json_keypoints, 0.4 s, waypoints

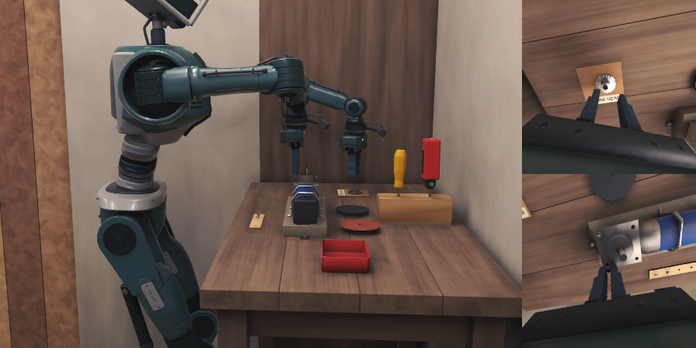R 406 89 119, 0 1 -100, -10 -99 -1, 8. L 609 267 75, 0 0 -100, -47 -88 1, 32. Base. Camera 261 -1748 448, 2 98 -18, 100 -2 0
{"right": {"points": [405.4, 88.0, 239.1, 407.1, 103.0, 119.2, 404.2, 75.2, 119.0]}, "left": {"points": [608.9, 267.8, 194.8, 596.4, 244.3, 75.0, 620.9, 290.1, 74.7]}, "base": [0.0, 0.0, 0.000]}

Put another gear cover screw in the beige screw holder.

{"right": {"points": [360.3, 23.0, 260.8, 361.9, 35.9, 140.8, 359.3, 10.8, 140.8]}, "left": {"points": [608.7, 267.9, 195.4, 596.2, 244.4, 75.5, 620.7, 290.3, 75.3]}, "base": [-0.2, 0.0, -0.001]}
